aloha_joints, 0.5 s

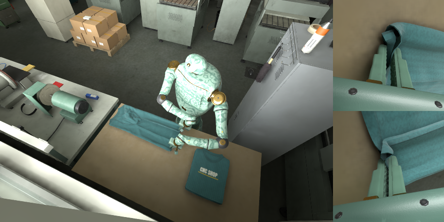R joints 80 -22 -112 85 112 -115 125, 285 99 16, 15 -31 -94, 40 -85 35, 3. L joints 62 48 -77 105 87 -75 -77, 467 172 16, 14 -29 -95, 42 -85 32, 8. Torso joints 315. Base. Camera 877 520 1283, -40 -42 -81, -74 67 2
[1.079, 0.833, -1.344, 1.837, 1.518, -1.317, -1.342, 0.08, 1.402, -0.379, -1.957, 1.480, 1.949, -2.010, 2.182, 0.03, 0.315, 0.000, 0.000, 0.000]

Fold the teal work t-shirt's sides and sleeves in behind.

[1.072, 0.818, -1.344, 1.823, 1.500, -1.301, -1.346, 0.02, 1.380, -0.361, -1.941, 1.487, 1.939, -2.040, 2.188, 0.01, 0.314, 0.000, 0.000, 0.000]
